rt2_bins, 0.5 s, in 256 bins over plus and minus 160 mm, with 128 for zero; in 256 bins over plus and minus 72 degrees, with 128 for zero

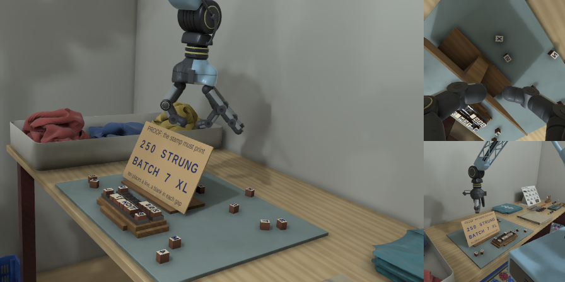R 708 138 189, -1 0 -100, 87 -50 -1, 20, tips 0 -23 158, 30 124 157, 0 21 160, -30 124 157. Base. Camera 288 -922 443, 40 88 -25, 92 -39 8

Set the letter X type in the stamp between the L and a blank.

0 158 159 52 128 128 128 221 128 128 128 128 128 128 128 128 128 128 128 128 128 128 128
